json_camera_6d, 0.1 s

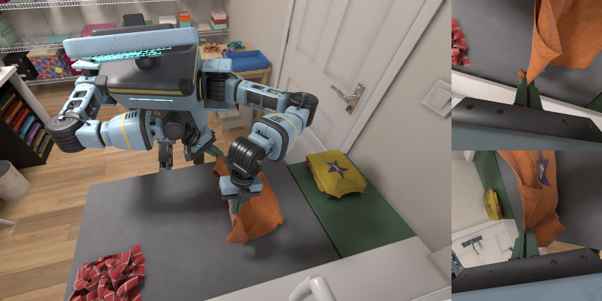R -24 15 789, 68 45 58, -71 59 38, 3. L 30 179 637, -10 82 56, 96 -5 26, 3. Base. Camera 1553, 0 -69 -73
{"right": {"position": [-0.024, 0.015, 0.789], "rotation": [0.173, 0.669, -0.723, -0.714, 0.591, 0.376], "gripper": 0.003}, "left": {"position": [0.030, 0.179, 0.637], "rotation": [-0.242, -0.570, 0.785, 0.965, -0.054, 0.258], "gripper": 0.003}, "base": [0.000, 0.000, 0.000]}

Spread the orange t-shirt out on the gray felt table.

{"right": {"position": [-0.032, 0.020, 0.792], "rotation": [0.173, 0.669, -0.723, -0.714, 0.591, 0.376], "gripper": 0.006}, "left": {"position": [0.023, 0.184, 0.640], "rotation": [-0.237, -0.570, 0.787, 0.969, -0.076, 0.236], "gripper": 0.004}, "base": [0.000, 0.000, 0.000]}
